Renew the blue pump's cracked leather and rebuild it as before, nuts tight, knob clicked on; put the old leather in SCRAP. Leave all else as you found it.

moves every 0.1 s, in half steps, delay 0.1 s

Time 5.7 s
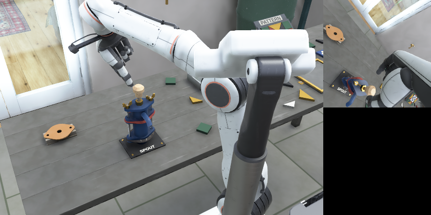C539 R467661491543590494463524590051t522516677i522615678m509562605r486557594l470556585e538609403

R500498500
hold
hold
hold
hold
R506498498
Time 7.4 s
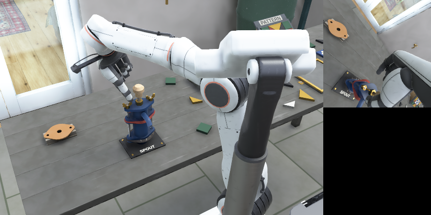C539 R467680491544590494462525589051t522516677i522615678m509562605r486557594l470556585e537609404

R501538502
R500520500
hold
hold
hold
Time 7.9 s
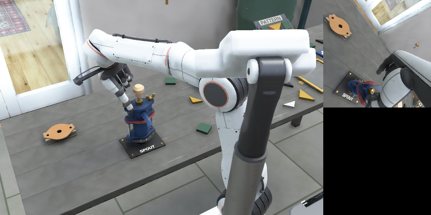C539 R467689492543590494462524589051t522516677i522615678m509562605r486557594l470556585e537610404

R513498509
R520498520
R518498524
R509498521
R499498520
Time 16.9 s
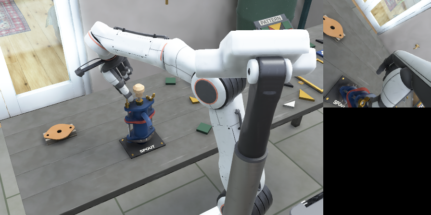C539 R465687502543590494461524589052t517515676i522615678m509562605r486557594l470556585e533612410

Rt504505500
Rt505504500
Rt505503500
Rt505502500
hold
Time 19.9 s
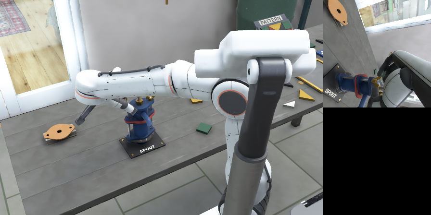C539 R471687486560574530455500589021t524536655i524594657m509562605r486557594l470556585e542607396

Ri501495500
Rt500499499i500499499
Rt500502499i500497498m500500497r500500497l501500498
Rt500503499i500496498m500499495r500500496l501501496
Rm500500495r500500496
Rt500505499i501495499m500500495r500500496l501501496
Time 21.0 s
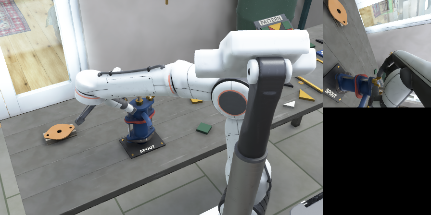C539 R471687486560574530455500589017t524538655i524592657m509561595r486558585l470558577e542607396

Rt500499500i500501500
Rt500498500i500501500m500500502r500499502
Rt500498500i500502500m500500501
Rt500497500i500502500
Rt499495500i499507499m500500502r500500501l501499501
Rm500500505r500500503l500500502
Rt500499500m500500507l500499502
Rm500500506r499500503l500499502
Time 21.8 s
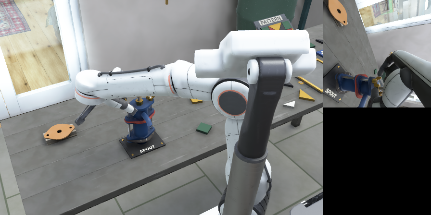C539 R471687486560574530455500589027t523532655i524599656m509561598r487557588l470557579e542607396

Rr499500503l500500502
Rm500501502r500500503l500500502
Rr500500503l500500502
hold
Rl501499502
Rt500505500i500497500
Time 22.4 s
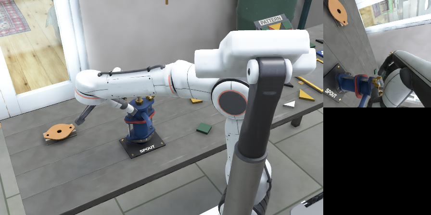C539 R471687486560574530455500589027t524533655i523600656m509562605r486556594l469556583e542607396

R503498501t501507500i501495500r500501500
R506498501
Rt500501500i501495500
Rt499497499i500495500
Ri500495500
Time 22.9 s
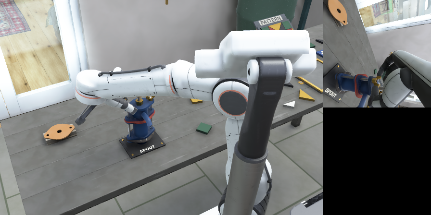C539 R472687487560574531455500589019t524537655i524593656m509562605r486557594l470556584e542607396

R503498501t500500499i500499500
Rt500503500i500498499m500500499r500500498l500500499
Rt501505499i501497498m500499495r500500496l501500496
Rr500500496
Rt501505499i501496499m500500495r500500496l501501496
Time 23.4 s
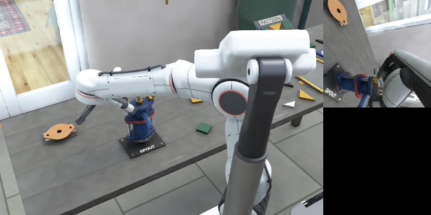C539 R472687487560574530455500589017t524538654i525592656m509561601r486557590l470556581e542607396

Rm500500495r500500496l501501496
Rr500500496
Rt500504499m500500496r500501496l500501497
Ri500495498m500500496r500501496l500501497
hold
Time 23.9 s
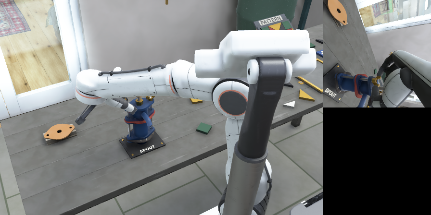C539 R472687487560574530455500589017t524539654i525592656m509562594r486558584l470558576e542607396

R503496501m500501496r499501497l500501497
R503484501
R499472498i501496499m500501497r499502498l500501498
R481464486
R461468468t500506499i501495499m500501499r500502498l500501499
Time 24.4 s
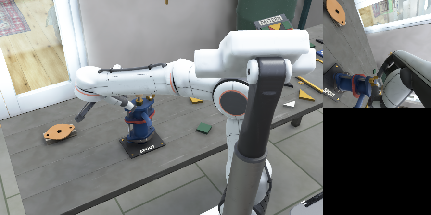C539 R470682486559574531455499589014t524541654i525589656m509563589r486559581l469559573e542607395

R439490453500498500500r500502499
R426512448t500503500i500498500m500501500
R430536450500498500500t500499501i499500501m500498517r500497514l501496513
R459532469t500503501i500497501
R491514489t500504501
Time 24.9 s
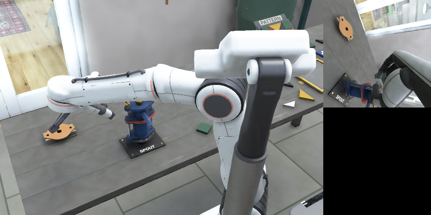C539 R453686474559574532453499588008t524544654i525586656m509561603r486557591l470556582e531610396

Rt500505500i500496500
Rt500504500i500495500
R503500501t500504500
R502498499i501495500
Rt500504500i501495500
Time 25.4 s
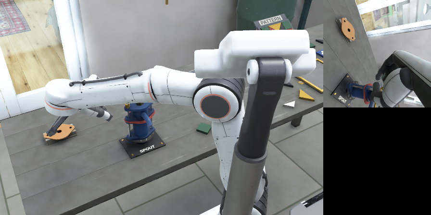C539 R454686474559574532453499588000t524551655i526580657m509561606r486557594l469556585e531610396

Rt500504500i501495500
R503494501t500497500i499506500
R503478501t500490500i498513500
R510466505t499484502i497518500
R535468521500494500500t499483500i498518500
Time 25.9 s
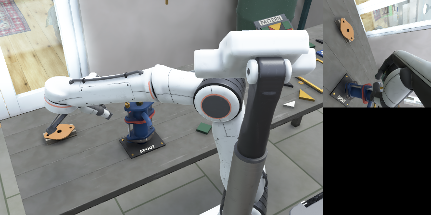C539 R454682474559574532453499588010t524544655i525589657m509561606r486557594l469556585e533609396

R558482539500490500500t496483508i497517509
R571492547500490500500t496486515i497516519
R570500546500490500500t499486518i499511517
R553502535500492500500t502491512
R537500524500494500500t501496505i500505503
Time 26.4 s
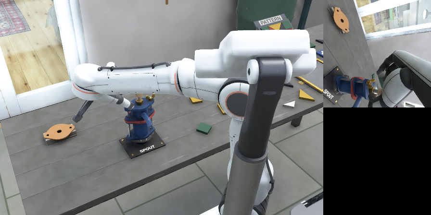C539 R469680485556575536446500584045t521521673i522612676m509561606r486557594l469556585e545607394

R519500511t501499501
Rt502498501
Rt501497501
Rt499498500
hold
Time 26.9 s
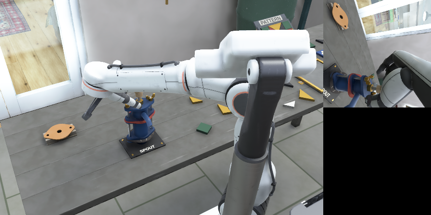C539 R472680487556574537445500583051t522517677i521617678m509561606r486557594l469556585e549606392

hold
Rt499500500
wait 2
R497498502495502503500
R490496506489506505500
R484496512484510508500
R481496515479512511500
R479494516475514513500
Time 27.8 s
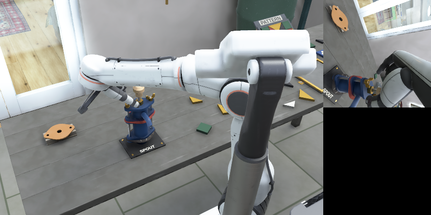C539 R469680488554580527449506586051t521517676i521617678m509561606r486557594l469556585e543607396

R478494517474514515500
R478496517475514513500
R478498517477514512500
R483510514481512512500
R490524511487508509500
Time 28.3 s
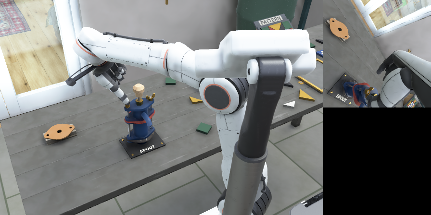C539 R462680491547588502459520589051t521517676i521617678m509561606r486557594l469556585e535610403

R499532506493504504500
R501530502
R504518500
hold
hold
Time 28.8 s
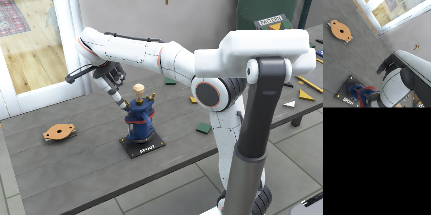C539 R461688492543590494461524589051t521517676i521617678m509561606r486557594l469556585e533611406

hold
R518498498
R534496497
R539496506
R536498519
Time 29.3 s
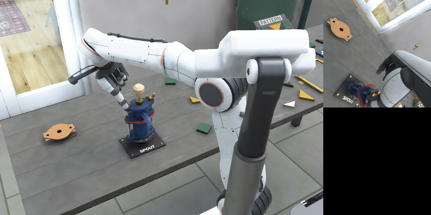C539 R465687492543590495461524589051t524517676i521617678m509561606r486557594l469556585e536610404

R526500533498500501500t497500500
R516498540t496502500
R500498538
R487498532
R475500521t500501500
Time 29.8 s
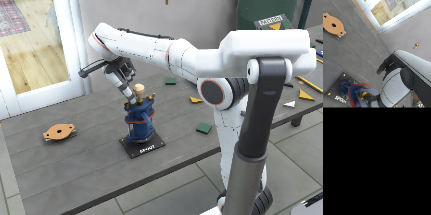C539 R468687501542590494462524589052t521516677i521617678m509561606r486557594l469556585e534611409

R469498508
R467498490
R470498479t501500500
R479498468
R488496463
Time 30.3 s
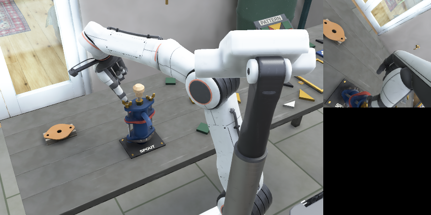C539 R459687500543590494461524589051t521517677i521617678m509561606r486557594l469556585e529613410

R504496462
R516498466
R528498477
R536498489
R538498504
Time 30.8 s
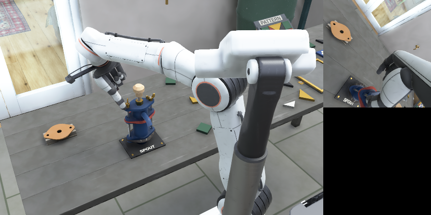C539 R462687492543590495461524589051t521517677i521617678m509561606r486557594l469556585e535610405

R537498517
R528498529
R518498536
R501498535
R491498530
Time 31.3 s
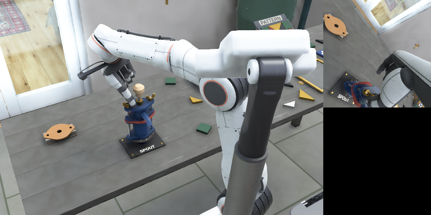C539 R469687497542590494461524589051t521517677i521617678m509561606r486557594l469556585e536610406

R485498517
R485498507
hold
R499498498
hold
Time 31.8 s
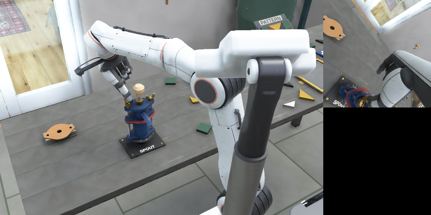C539 R465687502543590494461524589051t521517677i521617678m509561606r486557594l469556585e532612410

hold
R503474498t500503500i500497500
R504454495503498498500t500506496i500491491
R509460480513492494500t501510488i501488483
R514484463524486489500t501511481i501493487
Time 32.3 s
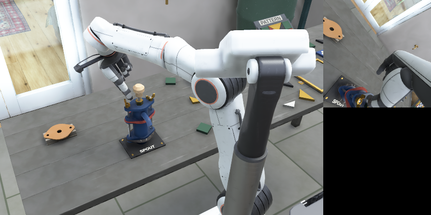C539 R465682501543590495461524589045t521520676i521611676m509561606r486557594l469556585e533611409

R517498453529484486500t500505487i501497491
R516502451530484483500t500502492i500498495
R517504453528484484500t501501497i501497495
R517504456526484485500i500500499
R516502466521488489500
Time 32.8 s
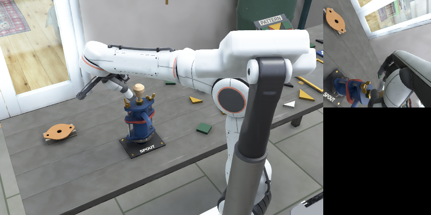C539 R470680491553580527449505586029t523531657i523601657m509561606r486557594l469556585e546607394

R511502476515492490500
R507500488507496496500
Rt499500500
hold
hold
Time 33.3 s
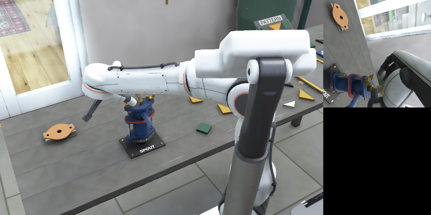C539 R472680487555574538444499583030t523531656i523602658m509561606r486557594l469556585e549606392

R502512499499496498500
R499526498499494498500t501503498i500497498
R499530498t502505498i501495498
R502526499500498500500t501504499
R503514501i501495500
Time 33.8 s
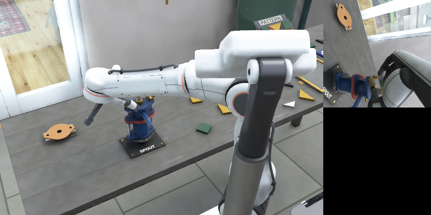C539 R471685487555574539442500581026t523534655i523600657m509561606r486557594l469556585e548606393

R503504501t501505500i501495500
Ri501495500
Ri500495500
Rt500498500i499500500
Rt500500499i500498499m500500498r500500499l501500499
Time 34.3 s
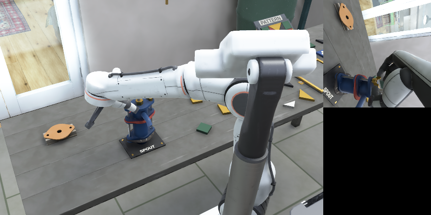C539 R471687487555574539441500581018t524538655i524593657m509561606r486557594l469556585e548606393

Rt500503498i501496498m500499495r500500496l501500496
hold
R502492499t500505499i501495499m500500495r500500496l501501496
R502478499m500500495r500500496l501501496
R492468491m500500495r500501496
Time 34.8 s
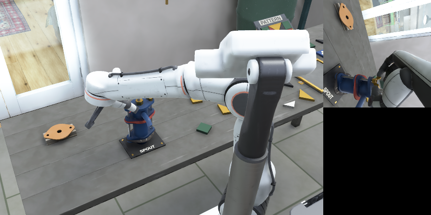C539 R471687487555574539441500581017t524538654i525592656m509561600r486557589l470556581e548606393

R472466478m500500496r500501496l500501497
R447478462500502500500m500500496r500501496l500501497
R430498450500504500500m500500496r500501496l500501497
R426526448500504500500
R432550453500504500500m500501497r499501497l500501497
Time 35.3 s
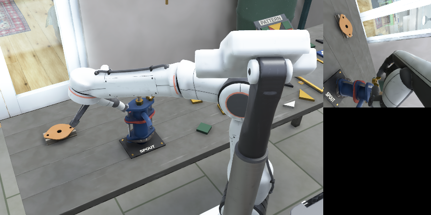C539 R461681479555574539442500582017t524538654i525591657m509561593r486558583l470558575e543607394

R448574464500504500500
R474590481m500502498r499502498l500501498
R487602491498502501500
R495604496498502501500
R495604496498502501500
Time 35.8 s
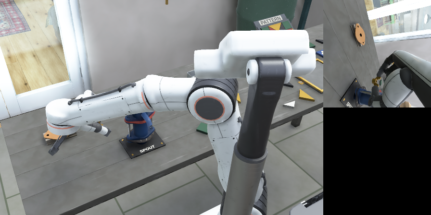C539 R449701471557574537445500584018t524538654i525591657m509563589r486560580l469559572e527611397

R495604496499502503500
R495596496501502502500
R495586496
R498568497
R501540497499500503500
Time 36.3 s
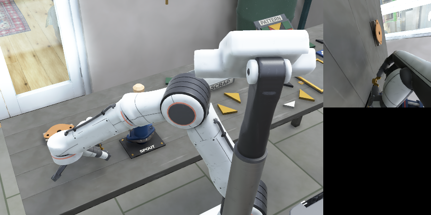C539 R447729470558573536447500585018t524538654i525591657m509563589r485560580l469559572e513618400

R502522499
R500514500
R503510501
hold
hold
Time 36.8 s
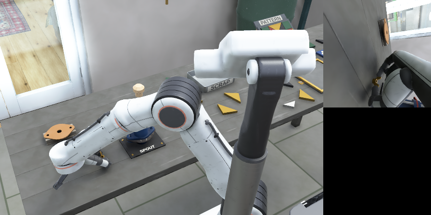C539 R446736470557574536447500585018t524539654i525591656m509563589r485560580l469559572e509620401

Rt500502500i500498499
R503498501t500499500i500499500
Ri500501500
Rt500498500i500502500
Rt500498500i500503500
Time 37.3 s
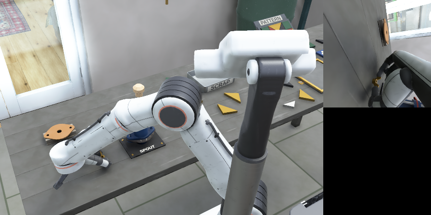C539 R446736470557574536447500585020t523537655i525592657m509563589r485560580l469559572e509620401

R502494499t500497500i500503500
R502476499t499493504i499509502m500499506r500500504l501498504
R504450500498500504500t496490513i497513512m500499508r500498505l500498504
R512422504493502512500t498488519i498512520m500500509r501496506l501497508
R520402509489504519500t501489515i499508515m500500509r500498507l500499505
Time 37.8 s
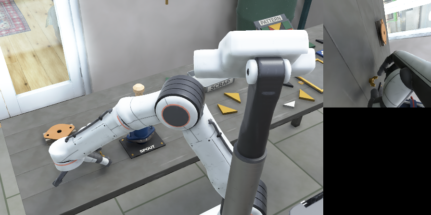C539 R447731470556575535447500585032t522529660i523603662m509562595r486559583l469558575e512618400

R525390513486504523500t502494508i500505507m500500507r500499506l501500504
R525390513485502524500t500498502i499506502m500500505r500501505l501500502
R523388514485502524500t500500501r500500503l501500502
R525390513485504524500t500498501r500500503l500500502
R529394515483504525500t499498500l500500502
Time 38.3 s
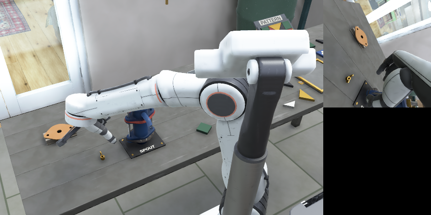C539 R451704472540589524449500586049t522519676i521616678m509562605r486557592l470556582e537608396

R532394520481502529500t499498500
R537412524480502527500l501499501
R541428526477502527500
R544452531473502524500
R545468533475502523500
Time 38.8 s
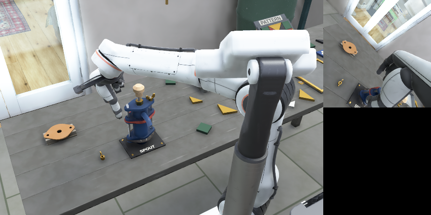C539 R458680477516599505451503587051t521517676i521616678m509562605r486557594l470555584e555606390

R547484536474500522500
R547492536472498523500
R548498538472500523500
R548498538472500523500
R548498538472498523500
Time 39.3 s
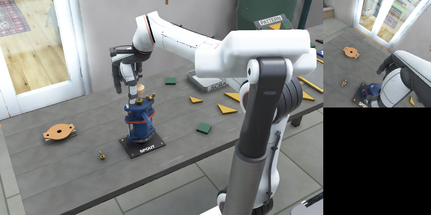C539 R471675486492597477448516584052t521516676i521616678m509562605r486557594l470555584e555606391

R548500541474498522500
R551512550479500518500
R556526561484500512500
R547542555492500505500
R530552540497500502500
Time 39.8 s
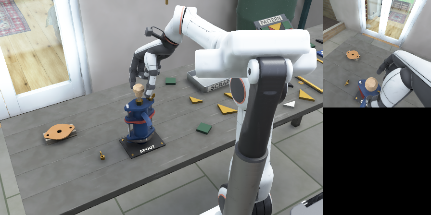C539 R484678499477588458444523579052t521516676i521616678m509562605r486557594l470555584e551608405

R512548519
R503540505
R501522497
R501506497
hold
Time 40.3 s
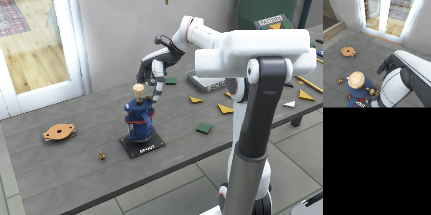C539 R486689503477587457443524579052t521516676i521616678m509562605r486557594l470555584e551608408

hold
hold
hold
R499500498
R498500497
hold
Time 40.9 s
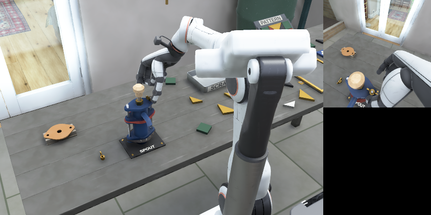C539 R486689503477587457444524579052t521516676i521616678m509562605r486557594l470555584e551608408

hold
R502498499
hold
R505498504
R515498512
R516498518
R512498519
